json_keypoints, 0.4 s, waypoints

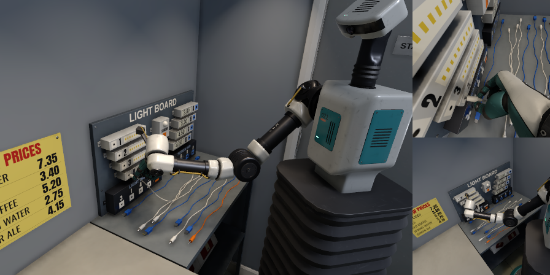R 611 -320 146, 64 -15 -75, -60 -71 -37, 0, tips 15 36 124, 16 58 125, 6 44 74, -10 40 66, -21 39 59. Base. Camera 594 624 701, -24 -90 -38, -97 23 6
{"arm": {"points": [533.9, -303.1, 235.9, 617.0, -313.4, 149.4, 605.0, -327.6, 142.0], "thumb": [15.3, 35.5, 124.0], "index": [16.4, 57.5, 125.2], "middle": [6.1, 43.5, 73.8], "ring": [-9.6, 39.7, 65.6], "little": [-21.0, 38.8, 59.5]}, "base": [0.0, 0.0, 0.000]}

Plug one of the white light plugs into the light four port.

{"arm": {"points": [541.1, -303.5, 240.3, 624.4, -313.8, 154.0, 612.5, -328.1, 146.5], "thumb": [19.1, 66.9, 108.6], "index": [22.1, 26.5, 108.2], "middle": [6.1, 43.6, 68.5], "ring": [-9.5, 39.7, 61.4], "little": [-20.1, 39.8, 55.3]}, "base": [0.1, -0.1, 0.000]}
